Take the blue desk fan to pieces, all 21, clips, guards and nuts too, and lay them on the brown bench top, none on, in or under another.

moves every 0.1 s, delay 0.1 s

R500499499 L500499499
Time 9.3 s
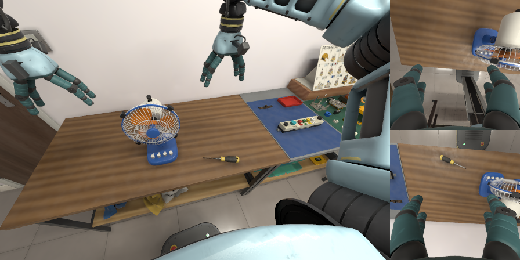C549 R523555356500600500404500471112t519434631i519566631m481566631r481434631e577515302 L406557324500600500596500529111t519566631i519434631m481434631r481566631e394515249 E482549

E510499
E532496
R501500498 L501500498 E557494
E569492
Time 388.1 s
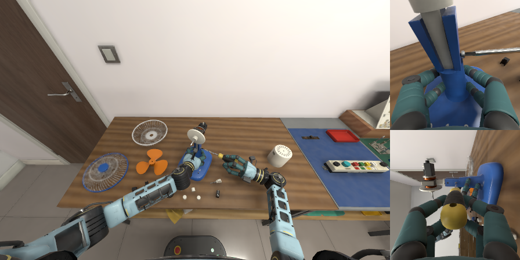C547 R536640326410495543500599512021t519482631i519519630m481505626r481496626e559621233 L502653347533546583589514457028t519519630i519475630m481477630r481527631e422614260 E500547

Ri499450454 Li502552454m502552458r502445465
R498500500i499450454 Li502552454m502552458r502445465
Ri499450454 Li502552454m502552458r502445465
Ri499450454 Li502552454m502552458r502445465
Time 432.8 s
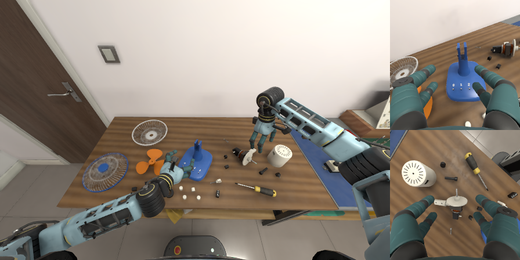C547 R576619337518597484422504437073t518455631i519545631m481544631r481456631e603571279 L485627321533544583589516457069t519543631i519458631m481458631r481543631e396604247 E500547

hold
hold
hold
hold
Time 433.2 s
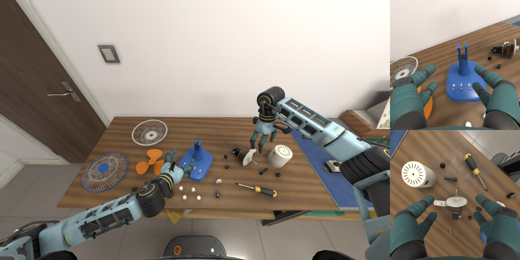C547 R576618337518597483422504437073t518455631i519545631m481544631r481456631e603571279 L485627321533544583589516457069t519543631i519458631m481458631r481543631e396604247 E500547

hold
hold
hold
hold
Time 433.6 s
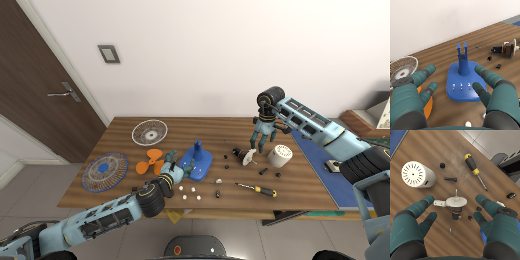C547 R576618337518597483422504437073t518455631i519545631m481544631r481456631e603571279 L485627321533545583589516457069t519543631i519458631m481458631r481543631e396604247 E500547

hold
hold
hold
hold
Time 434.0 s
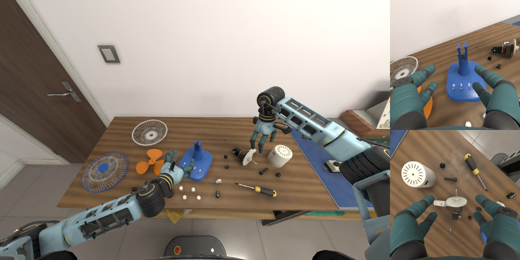C547 R576618337518597483422504437073t518455631i519545631m481544631r481456631e603571279 L485627321533544583589516457069t519543631i519458631m481458631r481543631e396604247 E500547

done
